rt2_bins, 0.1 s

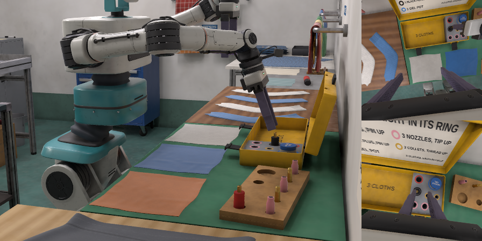R 592 -86 906, 35 0 -94, 0 -100 0, 38. L 413 156 1092, 0 0 -100, 0 -100 0, 128. Base. Camera 740 -1544 1265, -28 93 -23, 96 28 -1

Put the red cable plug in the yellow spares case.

0 127 111 128 127 128 126 180 128 128 128 128 128 128 0 128 128 128
